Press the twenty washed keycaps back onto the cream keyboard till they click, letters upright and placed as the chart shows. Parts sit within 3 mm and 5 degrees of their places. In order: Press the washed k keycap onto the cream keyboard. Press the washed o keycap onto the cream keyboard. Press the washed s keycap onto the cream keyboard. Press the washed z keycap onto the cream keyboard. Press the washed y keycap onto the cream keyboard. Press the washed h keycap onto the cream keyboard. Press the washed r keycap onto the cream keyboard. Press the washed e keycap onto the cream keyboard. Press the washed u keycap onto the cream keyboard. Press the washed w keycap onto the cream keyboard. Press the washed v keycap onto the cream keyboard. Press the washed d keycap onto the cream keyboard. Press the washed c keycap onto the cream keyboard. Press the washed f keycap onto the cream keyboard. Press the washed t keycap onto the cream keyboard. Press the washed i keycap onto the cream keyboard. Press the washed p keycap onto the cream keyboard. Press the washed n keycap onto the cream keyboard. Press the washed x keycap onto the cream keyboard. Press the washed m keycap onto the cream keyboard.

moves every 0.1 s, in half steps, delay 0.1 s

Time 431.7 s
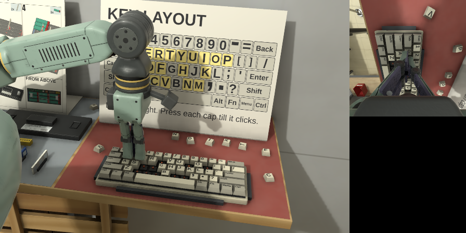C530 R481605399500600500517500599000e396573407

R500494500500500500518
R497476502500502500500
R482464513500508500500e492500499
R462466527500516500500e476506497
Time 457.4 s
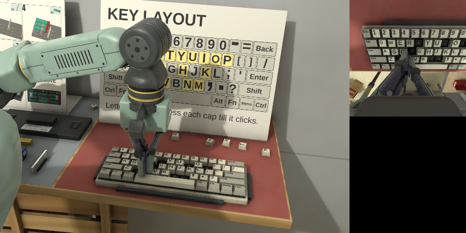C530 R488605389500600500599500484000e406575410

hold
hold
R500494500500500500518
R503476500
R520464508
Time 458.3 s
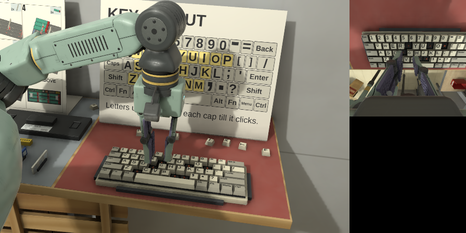C530 R499599393500600500599500483024e419571409

R610500542
R616500546
R617502547
R616502546
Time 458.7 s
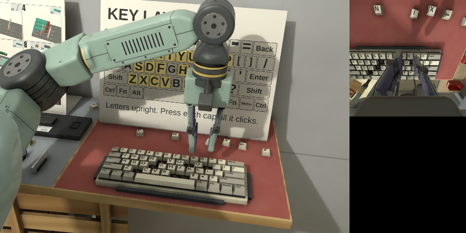C530 R522599403499600499599501483024e442571404

R614502544
R602500541
R586502535503502498500
R566508527
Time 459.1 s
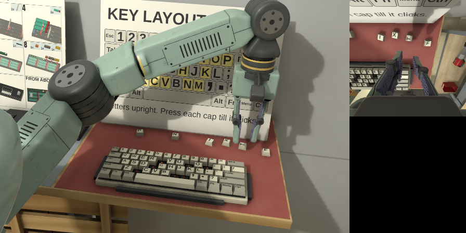C530 R545599412499600499599501483024e467572391

R547514518
R525510512
hold
R501500502
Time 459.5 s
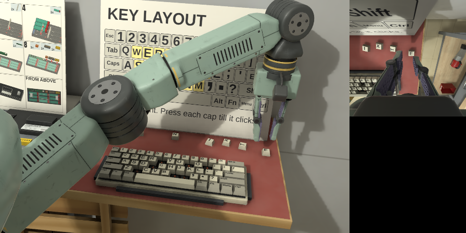C530 R553601415499600500598501483024e475574385

hold
R502502499
R506508498
R510514498
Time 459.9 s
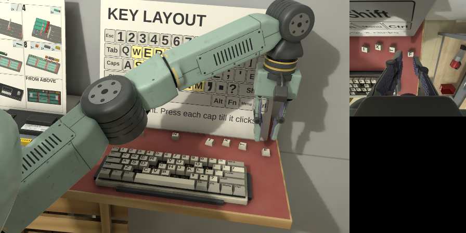C530 R553601415500600500598500483024e475574385

R510522498
R509528496
R506530498
R502528499
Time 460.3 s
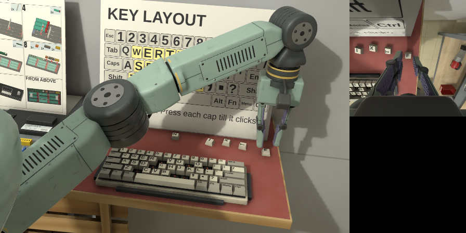C530 R555606414500600500598500483024e475577386

R498522501
R500514500
hold
hold
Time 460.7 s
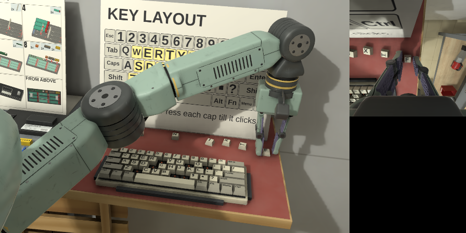C530 R555610414500600500598500483024e474578389

R500500500500500500476
hold
hold
hold
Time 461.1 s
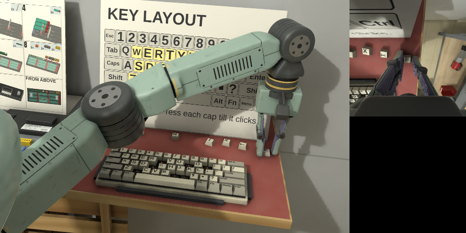C530 R555610414500600500598500483015e474578389

hold
hold
hold
hold
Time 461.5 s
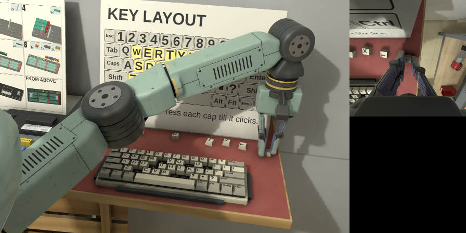C530 R555610414500600500598500483014e474578389

R500474500
R496448498
R480444492
R459456487
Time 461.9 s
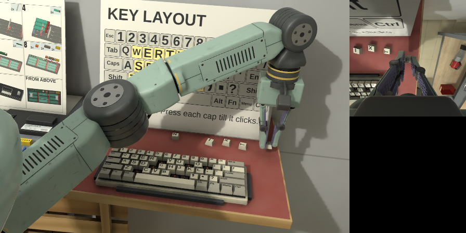C530 R554602413500600501598500483014e474574386

R434476483
R416492474
R398498467
R389500463496498501500
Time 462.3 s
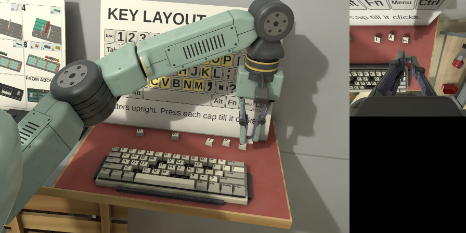C530 R537599408501600502598500483014e453571399

R383500463
R387500465
R386500463
R389502464
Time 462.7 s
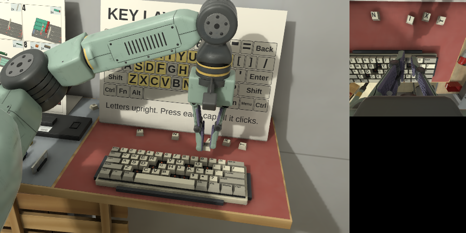C530 R513599400501600501599499484014e429571407

R398502467
R412502472
R436508479
R457516484
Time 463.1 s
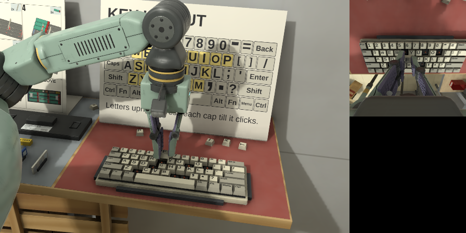C530 R494600394501600501599499484014e411572409

R477520492
R492518499
R500512500
hold
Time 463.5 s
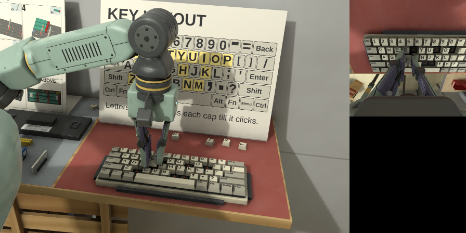C530 R491603393500600500599500484014e408574410

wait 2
R500502500
R500506500
R500506500
R498506501
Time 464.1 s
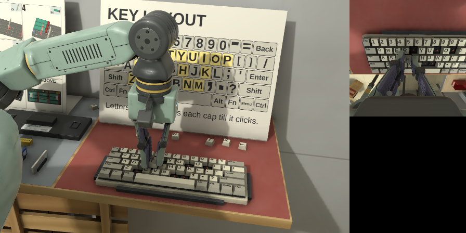C530 R491604393500600500599500484014e408575410

hold
R500504500500500500510
R500502500500500500506
hold
